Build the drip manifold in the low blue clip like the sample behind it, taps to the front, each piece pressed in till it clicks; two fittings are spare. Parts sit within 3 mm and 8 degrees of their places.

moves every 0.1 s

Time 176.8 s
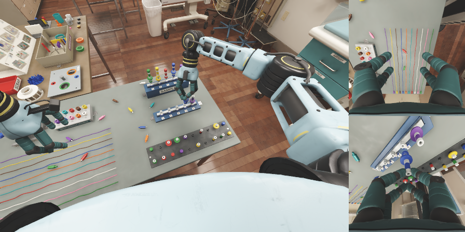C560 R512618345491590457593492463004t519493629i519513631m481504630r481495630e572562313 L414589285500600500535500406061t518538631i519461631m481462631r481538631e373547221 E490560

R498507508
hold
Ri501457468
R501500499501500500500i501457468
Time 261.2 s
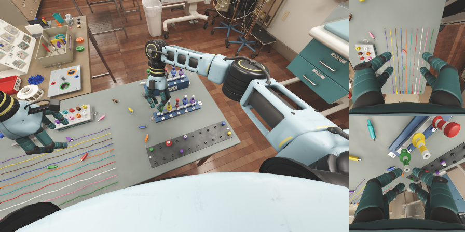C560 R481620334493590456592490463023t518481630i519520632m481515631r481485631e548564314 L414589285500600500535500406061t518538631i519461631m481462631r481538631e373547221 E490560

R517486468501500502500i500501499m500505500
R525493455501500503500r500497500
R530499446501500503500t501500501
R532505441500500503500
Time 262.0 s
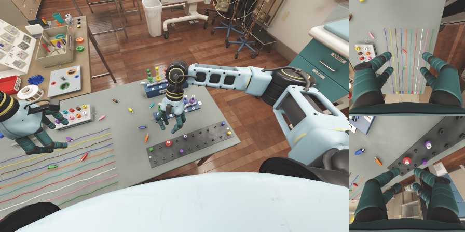C560 R497621304487590459593496462026t519479631i519521631m481520631r481479631e579569310 L414589285501600500535500406061t518538631i519461631m481462631r481538631e373547221 E490560

R529527444500500502500
R526533451500500503500
R521537460
R514538473
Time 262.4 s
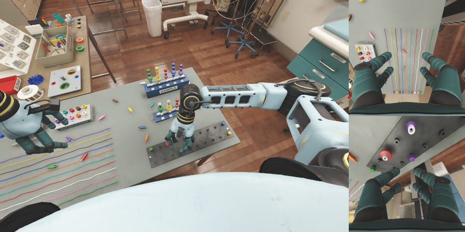C560 R505631288484590459593499462026t519479631i519521631m481520631r481479631e589573304 L414589285500600500535500406061t518538631i519461631m481462631r481538631e373547222 E490560

R508536485500499501500
R503528493
R502521497
R501512499
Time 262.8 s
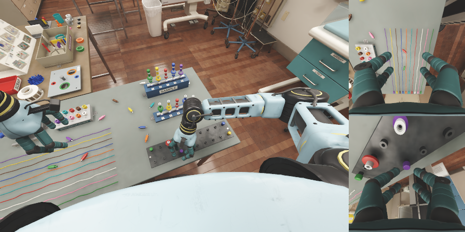C560 R507641284484590459593500463026t519479631i519521631m481520631r481479631e590577301 L414589285500600500535500406061t518538631i519461631m481462631r481538631e373547222 E490560

hold
hold
hold
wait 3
R500501500t500506499i500495500m500496500r500504500
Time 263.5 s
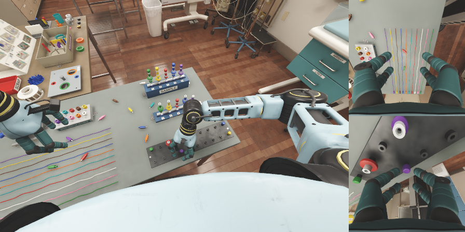C560 R507642285484590459593500463026t519479631i519521631m481520631r481479631e590578301 L414589285500600500535500406061t518538631i519461631m481462631r481538631e373547222 E490560

R500502500
Rt500505500i500495500r500504500
Rt500504500i500495500m500496500r500504500
Rt500504500i500495500m500496500r500504500
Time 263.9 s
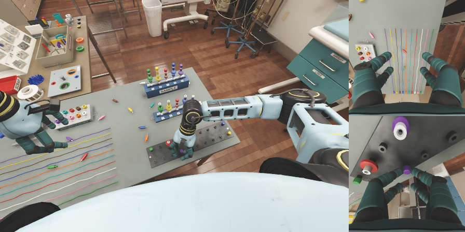C560 R507643285484590459593500463013t519486631i519515631m481516631r481484631e590578301 L414589285500600500535500406061t518538631i519461631m481462631r481538631e373547222 E490560

Rt500505500i500495500r500504500
Rt500499500i500501500m500496500r500504500
Rt500499500m500496501r500504501
Ri500500499r500504500
Rm500496500r500505500
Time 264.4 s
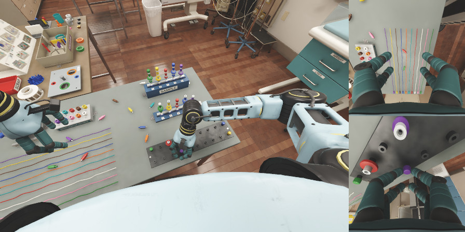C560 R506643285484590459593500463014t519486631i519516631m481511631r481489631e590578301 L414589285500600500535500406061t518538631i519461631m481462631r481538631e373547222 E490560

Rm500494500r500505500
Rr500505500
Rt500506498i500493498m500493497r500507497
Rt500516493i500477489m500479487r500521487
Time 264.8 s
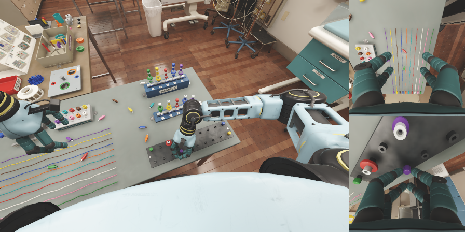C560 R507643285484590459593500463012t519486631i519515631m481507631r481493631e590578301 L414589285500600500535500406061t518538631i519461631m481462631r481538631e373547222 E490560

R501498499t500525486i500464477m500467474r500533474
R501496499t500526484i500461472m500464470r500536470
R501487500r500535471
R502477501m500465471
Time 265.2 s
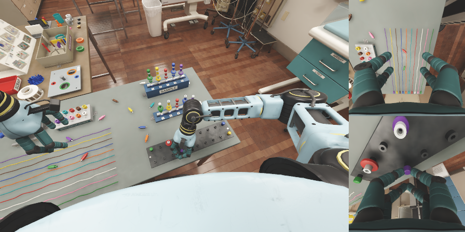C560 R507642285484590459593500463008t519489629i519513630m481505630r481495630e590578301 L414589285500600500535500406061t518538631i519461631m481462631r481538631e373547222 E490560

R504466507500498500500t500524486
R508459516500496500500
R514459531500494500500
R519463545499493500500
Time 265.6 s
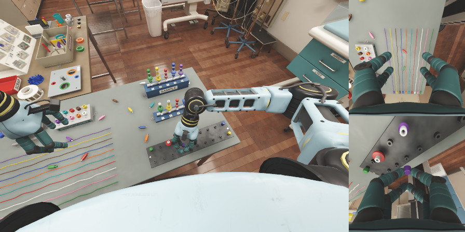C560 R509630289485590459594500466008t519489629i519513630m481505630r481495630e592572302 L414589285500600500535500406061t518538631i519461631m481462631r481538631e373547222 E490560

R523470556499492500500
R524476562499492500500e501480506
R524481565500492500500
R523485567500492500500
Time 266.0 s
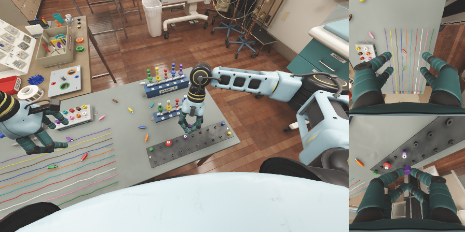C560 R516621308489590457597500474008t519489629i519513630m481505630r481495630e593566304 L414589285500600500535500406061t518538631i519461631m481462631r481538631e373547222 E490560

R522489567501492500500
R521492568501492500500
R517495567501493500500
R514499564501493500500
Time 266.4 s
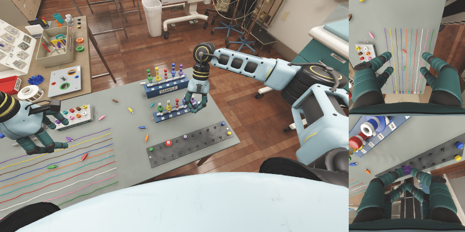C560 R522618330492589456598500483008t519489629i519513630m481505630r481495630e587564308 L414589285500600500535500406061t518538631i519461631m481462631r481538631e373547221 E490560

R508502556501494499500
R504505546501495499500
R500507532501496499500
R499508520
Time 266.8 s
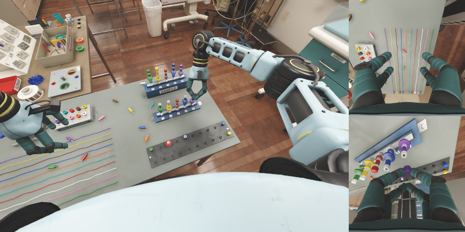C560 R524619347495589455599500488008t519489629i519513630m481505630r481495630e576563312 L414589285500600500535500406061t518538631i519461631m481462631r481538631e373547221 E490560

R499507510
hold
hold
R501500499501500500500
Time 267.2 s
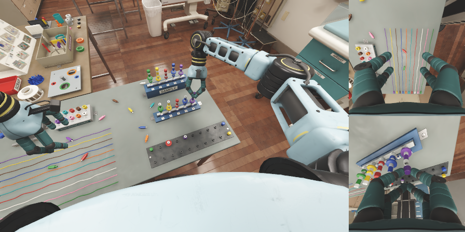C560 R524621350496590456599500490008t519489629i519513630m481505630r481495630e573563313 L414589285500600500535500406061t518538631i519461631m481462631r481538631e373547221 E490560

Ri500461471
hold
hold
R499501498503500498500
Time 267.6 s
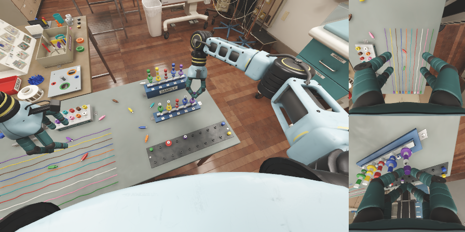C560 R524621350496590456599500490008t519489629i519513630m481505630r481495630e573563313 L414589285500600500535500406061t518538631i519461631m481462631r481538631e373547221 E490560

R498502497505500497500
R498502497505500497500
R499502498
R500502499
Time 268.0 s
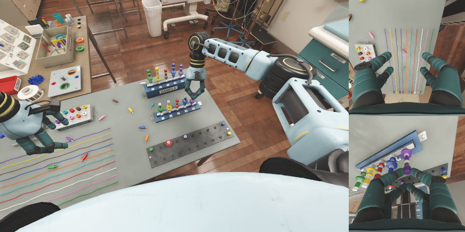C560 R523622349499592460599497490008t519489629i519513630m481505630r481495630e574563313 L414589285500600500535500406061t518538631i519461631m481462631r481538631e373547221 E490560

R501503499
R501505499
R501506499
R500507499
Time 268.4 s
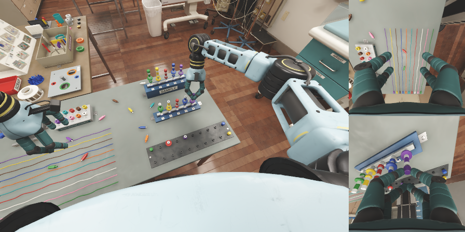C560 R523624349499592460599497489008t519489629i519513630m481505630r481495630e574563313 L414589285500600500535500406061t518538631i519461631m481462631r481538631e373547221 E490560

R500508499
R500508499
R501509499
R501512498
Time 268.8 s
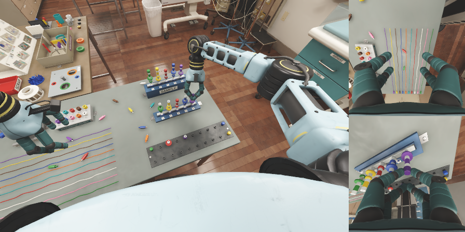C560 R523625350498592461599497489008t519489629i519513630m481505630r481495630e573564314 L414589285500600500535500406061t518538631i519461631m481462631r481538631e373547222 E490560

R501514498
Rt500525485i500462473
R502511499
R502508499
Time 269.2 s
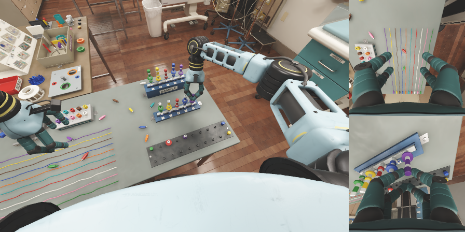C560 R523626350499592462599497489008t518490628i519514630m481505630r481495630e573564314 L414590285500600500535500406061t518538631i519461631m481462631r481538631e373547223 E490560

R502505500
R502502500
R502500499
hold
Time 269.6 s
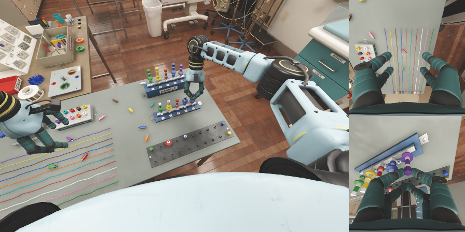C560 R523625350499592461599497489008t519490628i519514630m481505630r481495630e573564313 L414589285500600500535500406061t518538631i519461631m481462631r481538631e373547222 E490560

hold
hold
hold
hold
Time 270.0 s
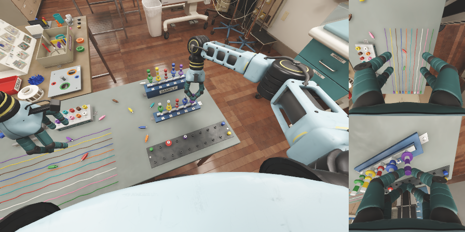C560 R523625350499592461599497489008t519490628i519514630m481505630r481495630e573564313 L414589285500600500535500406061t518538631i519461631m481462631r481538631e373547222 E490560

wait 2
R502500499t500513494i500478489m500480488r500520488
R502499499t500499500i500499500m500501500r500501500
R502497499t500498500i500502500m500502500r500498500
R501494499t500496500i500504500m500504500r500496500
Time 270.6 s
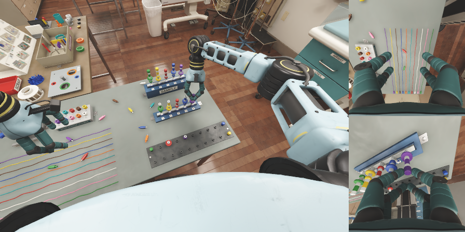C560 R523625349499592461599497489012t519488629i519516630m481507631r481494630e573564313 L414589285500600500535500406061t518538631i519461631m481462631r481538631e373547221 E490560

R503488497500501500500t500492501i500507500m500512500r500487500
R506482494500502500500t500490501i500508500m500512500
R518482485499505501500t500495501i500503500m500510500r500490500
R531486476499507501500t500499501i500499500r500495500
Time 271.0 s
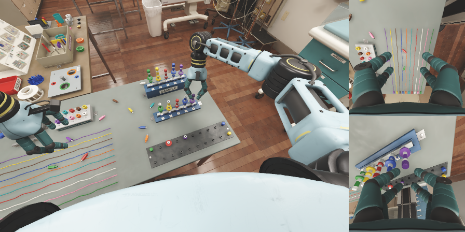C560 R525620348498592461599497487028t519479630i519523630m481518631r481482630e577562312 L414589285500600500535500406061t518538631i519461631m481462631r481538631e373547221 E490560

R543495467498509501500t500500501
R550502462498509501500i500499501r500498501
R553509459498509502500
R553514458498509502500
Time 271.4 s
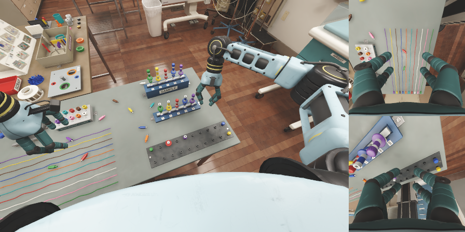C560 R539620337492591460598499478026t519479631i519521631m481520631r481479631e595562303 L414589285500600500535500406061t518538631i519461631m481462631r481538631e373547221 E490560

R552521458498509501500
R549526460498508501500
R543533465498508501500
R536537471498507501500
